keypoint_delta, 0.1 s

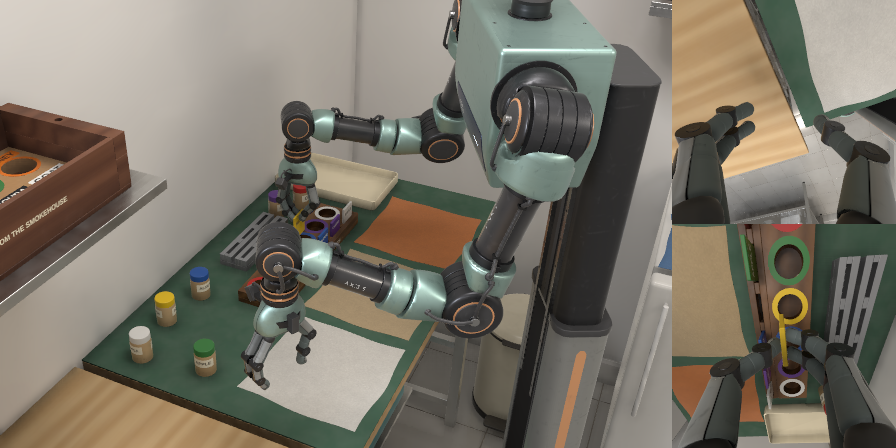R -68 975 1566, 1 100 0, -91 0 42, 1, tips 0 -10 145, 12 8 146, -12 9 146. L -75 928 1005, 0 100 0, 77 0 63, 66, tips 0 42 146, 12 -41 146, -12 -41 146. Base. Camera 1106, 1 54 84, 100 -2 0

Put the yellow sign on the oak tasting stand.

R520507471498500502506500498t500510495i500491496m500492497 L500500500504500503497500497t500501500i500500500m500500500
